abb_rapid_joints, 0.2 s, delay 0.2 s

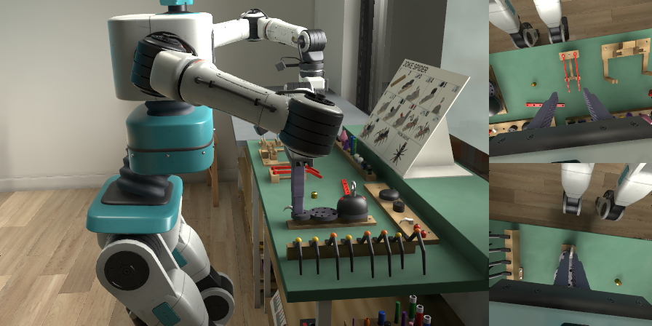R joints 72 37 -90 125 -108 90 -92, 327 -111 45, 0 0 -100, 0 100 0, 8. L joints 101 47 -102 115 -85 84 -113, 410 192 138, 0 0 -100, -2 100 0, 64. Torso joints 327. Base. Camera 161 -1146 497, 4 95 -31, 100 -5 -2
T_ROB_R: MoveAbsJ [72.4,36.6,-90.1,124.8,-107.7,89.5,-91.6], vmax, fine, tool0;
T_ROB_R: g_MoveTo 7.6;
T_ROB_L: MoveAbsJ [100.6,47.5,-101.7,114.6,-85.1,83.6,-112.8], vmax, fine, tool0;
T_ROB_L: g_MoveTo 63.7;
Set_torso [327.1];
Set_base [0.0,0.0,0.0];

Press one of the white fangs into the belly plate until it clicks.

T_ROB_R: MoveAbsJ [72.6,36.6,-89.9,124.9,-107.5,89.7,-91.5], vmax, fine, tool0;
T_ROB_R: g_MoveTo 22.6;
T_ROB_L: MoveAbsJ [100.6,47.4,-101.8,114.6,-85.2,83.6,-112.8], vmax, fine, tool0;
Set_base [-0.1,0.0,0.0];
